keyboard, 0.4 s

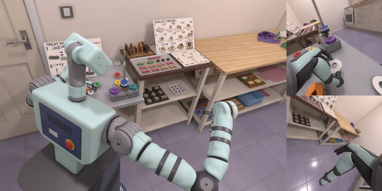R 395 675 600, 0 100 0, 53 0 85, 81, tips 13 -10 103, 18 89 104, 3 90 105. L -304 890 1016, 18 89 -42, -92 1 -38, 26, tips 14 -13 91, 14 -66 91, 6 -37 57. Base. Camera 942, 5 65 75, 100 -8 0

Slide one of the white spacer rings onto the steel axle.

L> d38 r75 w13 q11 x15
